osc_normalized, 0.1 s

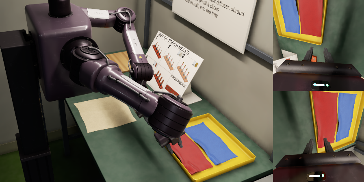R 417 -247 93, 39 0 -92, 92 1 39, 35. L 415 -46 93, 39 0 -92, -92 -1 -39, 36. Base. Camera -146 -1018 970, 37 75 -54, 91 -42 3

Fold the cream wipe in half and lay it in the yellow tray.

[-0.006, 0.004, 0.000, 0.000, 0.000, 0.000, 0.35, -0.006, 0.004, 0.000, 0.000, 0.000, 0.000, 0.34, 0.000, 0.000, 0.000]
